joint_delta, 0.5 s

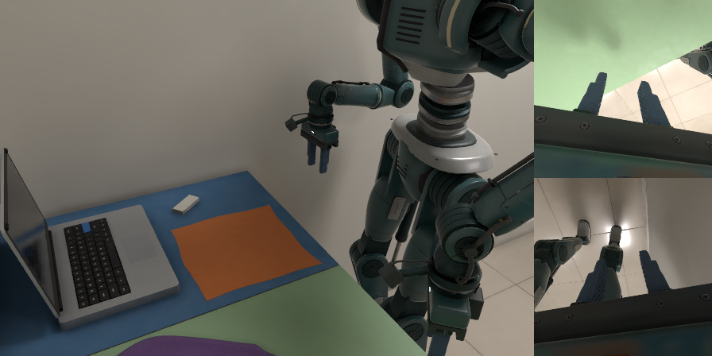R joints -20 12 -22 127 3 -103 5, 232 -162 833, 0 0 -100, 35 -94 0, 44. L joints 28 97 -78 110 76 -41 -7, 236 496 866, 0 1 -100, -46 -89 -1, 44. Torso joints 508. Base. Camera 573 914 1426, -16 -86 -49, -98 18 0

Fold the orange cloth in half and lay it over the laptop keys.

R632495442410540475394500 L521410543521422403521500 B500500500
